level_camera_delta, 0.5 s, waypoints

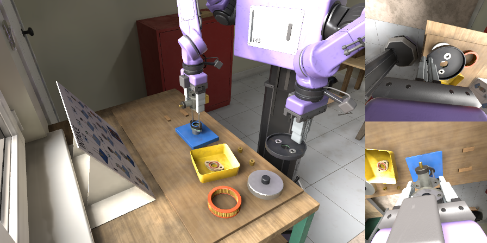R 16 452 794, 0 100 0, -48 0 88, 66. L 284 431 552, 0 100 0, -88 0 -48, 4. Base. Camera 606, -3 55 83, 100 6 0

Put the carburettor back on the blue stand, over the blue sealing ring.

R500518500500500500490 L501500500500501500496 B500500500
